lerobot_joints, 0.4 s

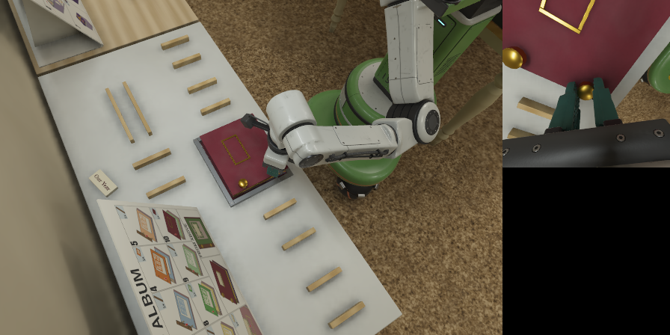R joints -82 50 74 107 -53 -113 -139, 703 191 51, 0 0 -100, -78 -62 0, 22. Torso joints 395. Base. Camera 966 440 773, -26 -34 -90, -87 50 6
{"j1.pos": -82.4, "j2.pos": 50.0, "j3.pos": 73.6, "j4.pos": 107.0, "j5.pos": -53.3, "j6.pos": -113.4, "j7.pos": -139.3, "grip.pos": 23, "t1.pos": 395.0, "forward.pos": 0.0, "left.pos": 0.0, "turn_left.pos": 0.0}

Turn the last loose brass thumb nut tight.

{"j1.pos": -83.5, "j2.pos": 66.8, "j3.pos": 89.0, "j4.pos": 105.7, "j5.pos": -67.8, "j6.pos": -97.2, "j7.pos": -99.7, "grip.pos": 0, "t1.pos": 394.3, "forward.pos": 0.2, "left.pos": 0.0, "turn_left.pos": 0.0}
